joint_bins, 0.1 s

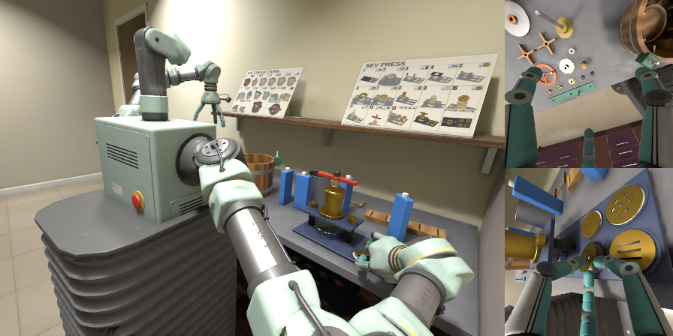R joints 118 129 -117 114 -80 64 -75, 296 -499 838, 71 44 -54, -46 -29 -84, 17, tips 0 -16 146, 14 8 146, -14 8 146. L joints 133 42 -114 80 -106 127 -101, 501 307 1095, 0 0 -100, 0 -100 0, 142, tips 0 82 147, 71 -41 147, -71 -41 147. Torso joints 248. Base. Camera -304 -548 1213, 77 57 -28, 60 -80 4

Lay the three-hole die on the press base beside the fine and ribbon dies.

127 129 129 127 129 129 126 29 128 128 128 128 128 128 128 128 128 128 128 128 128 128 128 128 255 128 128 128 128 128 128 128 128 128 128 128 128 128
